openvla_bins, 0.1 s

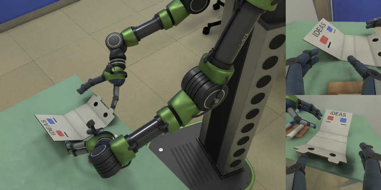R -173 19 1366, -57 80 -17, -81 -52 27, 126, tips 0 -75 146, 12 74 147, -12 74 147. L -211 148 1228, -68 -2 73, 66 -44 61, 72, tips 0 45 145, 12 -44 147, -12 -44 146. Base. Camera 1047, 0 -68 -73

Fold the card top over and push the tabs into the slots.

128 128 128 128 128 128 255 128 128 128 128 128 128 128 128 128 128 128 129 128 128 128 145 128 128 128 128 128 128 128 128 128 128 128 128
